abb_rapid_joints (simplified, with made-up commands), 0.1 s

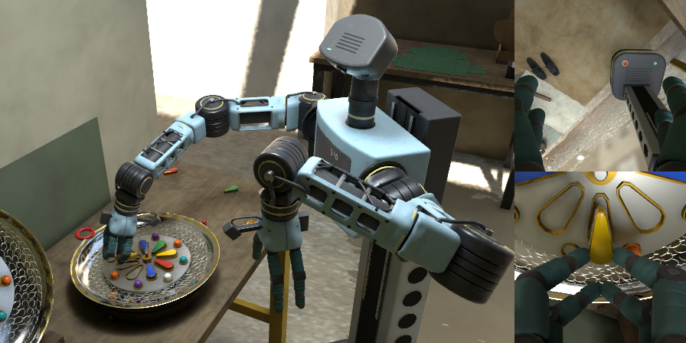R joints 90 19 -101 66 80 -65 -44, 645 -98 103, 34 3 -94, -8 100 0, 18, tips 19 -16 131, 19 18 131, -19 7 127, -19 -6 127. L joints 161 75 -131 118 118 -107 131, 353 325 333, 0 0 -100, 0 -100 0, 112, tips 19 66 131, 19 -66 131, -19 -66 131, -19 66 131. Torso joints 683. Base. Camera 567 944 919, -24 -83 -50, -96 27 1
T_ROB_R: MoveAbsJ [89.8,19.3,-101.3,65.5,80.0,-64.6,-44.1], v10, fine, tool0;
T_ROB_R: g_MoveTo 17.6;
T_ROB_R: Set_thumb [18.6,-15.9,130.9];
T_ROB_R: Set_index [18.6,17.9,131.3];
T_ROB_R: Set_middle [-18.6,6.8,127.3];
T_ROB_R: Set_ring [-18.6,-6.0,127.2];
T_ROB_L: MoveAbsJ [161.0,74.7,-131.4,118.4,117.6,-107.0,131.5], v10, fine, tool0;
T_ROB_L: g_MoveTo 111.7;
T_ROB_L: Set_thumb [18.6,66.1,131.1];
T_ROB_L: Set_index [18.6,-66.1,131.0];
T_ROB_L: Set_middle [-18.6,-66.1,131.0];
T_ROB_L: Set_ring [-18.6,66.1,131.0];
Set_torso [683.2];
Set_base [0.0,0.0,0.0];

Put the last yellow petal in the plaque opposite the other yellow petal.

T_ROB_R: MoveAbsJ [88.5,18.6,-101.9,64.5,79.1,-63.7,-44.0], v60, fine, tool0;
T_ROB_R: g_MoveTo 2.9;
T_ROB_R: Set_thumb [18.6,-5.3,127.1];
T_ROB_R: Set_index [18.6,1.7,125.3];
T_ROB_R: Set_middle [-18.6,3.1,126.0];
T_ROB_R: Set_ring [-18.6,-2.0,125.2];
